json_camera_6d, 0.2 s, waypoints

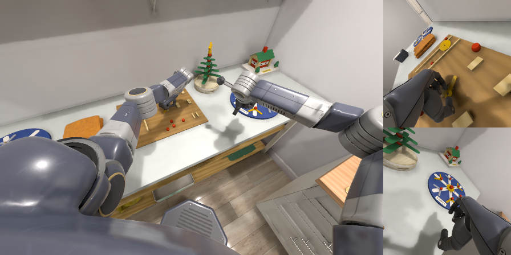R 232 -87 630, 0 60 80, 64 -61 46, 26, tips 16 18 107, 16 75 108, 6 44 74, -10 40 66, -22 39 60. L -146 -122 802, 0 60 80, 96 -23 17, 9, tips 18 -29 107, 18 -62 108, 6 -44 69, -10 -40 61, -21 -40 55. Base. Head 20 53. Camera 586, 0 -60 -80
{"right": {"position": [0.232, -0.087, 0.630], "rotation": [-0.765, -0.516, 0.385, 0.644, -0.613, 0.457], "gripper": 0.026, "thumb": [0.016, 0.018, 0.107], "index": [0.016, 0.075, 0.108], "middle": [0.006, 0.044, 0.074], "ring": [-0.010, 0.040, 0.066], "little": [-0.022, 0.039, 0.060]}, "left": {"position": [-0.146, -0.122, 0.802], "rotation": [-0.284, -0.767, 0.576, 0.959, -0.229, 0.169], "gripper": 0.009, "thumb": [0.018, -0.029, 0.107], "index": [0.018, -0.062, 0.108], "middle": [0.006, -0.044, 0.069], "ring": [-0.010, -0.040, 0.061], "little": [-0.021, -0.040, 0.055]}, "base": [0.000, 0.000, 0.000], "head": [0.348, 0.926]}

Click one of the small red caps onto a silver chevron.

{"right": {"position": [0.228, -0.086, 0.632], "rotation": [-0.776, -0.505, 0.378, 0.631, -0.621, 0.465], "gripper": 0.019, "thumb": [0.016, 0.023, 0.107], "index": [0.016, 0.070, 0.108], "middle": [0.006, 0.043, 0.074], "ring": [-0.010, 0.040, 0.066], "little": [-0.021, 0.039, 0.060]}, "left": {"position": [-0.146, -0.123, 0.801], "rotation": [-0.284, -0.767, 0.576, 0.959, -0.229, 0.168], "gripper": 0.000, "thumb": [0.018, -0.032, 0.105], "index": [0.019, -0.058, 0.107], "middle": [0.006, -0.044, 0.067], "ring": [-0.010, -0.040, 0.061], "little": [-0.021, -0.040, 0.054]}, "base": [0.000, 0.000, 0.000], "head": [0.345, 0.926]}
